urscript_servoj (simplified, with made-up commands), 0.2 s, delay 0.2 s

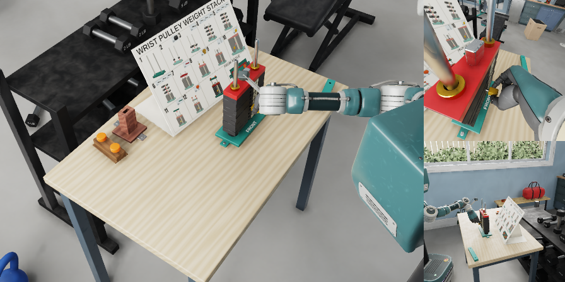R joints 48 14 -72 86 4 -94 131, 609 10 103, 40 21 -89, 50 -87 1, 6, tips 8 34 123, 15 65 125, 7 45 63, -10 43 56, -22 41 51. Torso joints 731. Base. Camera -263 581 1108, 60 -29 -75, -44 -90 0
servoj([0.8371, 0.2449, -1.2510, 1.4977, 0.0635, -1.6420, 2.2872])
rq_move(239)
set_thumb([0.008, 0.034, 0.123])
set_index([0.015, 0.065, 0.125])
set_middle([0.007, 0.045, 0.063])
set_ring([-0.010, 0.043, 0.056])
set_little([-0.022, 0.041, 0.051])
set_torso([0.731])
set_base([0.000, 0.000, 0.0000])

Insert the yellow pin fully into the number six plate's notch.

servoj([0.8231, 0.2669, -1.2515, 1.5410, 0.0582, -1.6584, 2.2924])
rq_move(209)
set_thumb([0.014, 0.025, 0.124])
set_index([0.015, 0.070, 0.125])
set_middle([0.007, 0.043, 0.070])
set_ring([-0.010, 0.040, 0.062])
set_little([-0.021, 0.039, 0.056])
set_base([0.000, 0.000, -0.0011])
